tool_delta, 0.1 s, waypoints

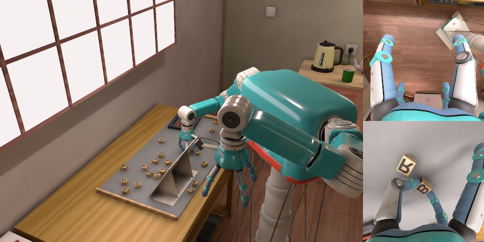R 13 1011 1476, 1 100 -1, -100 1 7, 22, tips 0 -18 123, 96 0 108, 0 17 123, -96 0 108. L 116 581 682, 0 100 0, -39 0 92, 126, tips 0 73 123, 73 0 123, 0 -73 123, -73 0 123. Base. Camera 1043, -1 49 87, 100 2 0

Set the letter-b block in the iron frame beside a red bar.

R493500487500500500485t500505498i502500498m500492497r498500498 L500500500500500500500 B500500500
